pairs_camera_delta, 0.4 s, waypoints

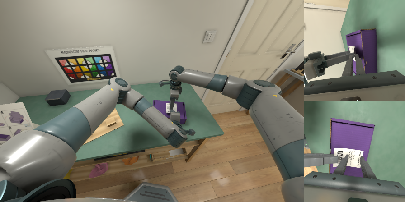R 139 30 776, 0 70 72, 11 -71 69, 47. L 134 76 718, 10 -32 94, -4 94 33, 10. Base. Head 9 46. Camera 663, 0 -69 -72

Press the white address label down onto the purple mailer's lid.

R: rotation rx=-0.1 ry=+0.1 rz=+0.1 grip=+1 | L: position x=-5 y=+11 z=-32 rotation rx=+0.2 ry=+0.4 rz=+0.3 grip=+5 | base forward=+0 left=+0 turn_left=+0.0 | head pan=-0.1 tilt=+0.0
